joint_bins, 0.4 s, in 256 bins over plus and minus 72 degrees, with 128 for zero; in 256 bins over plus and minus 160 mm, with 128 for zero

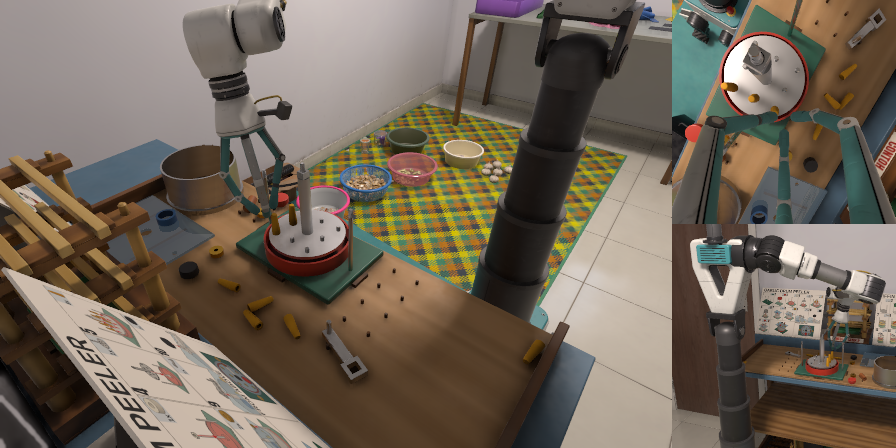R joints 39 65 -62 107 75 -70 38, 478 -340 132, 0 21 -98, 100 -2 0, 22, tips 0 -17 199, 15 9 199, -15 9 200. Torso joints 540. Base. Camera 866 172 567, -60 -53 -60, -65 76 -2

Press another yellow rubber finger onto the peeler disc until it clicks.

133 104 137 70 156 124 48 33 128 128 128 128 128 128 128 128 128 128 128 128 128
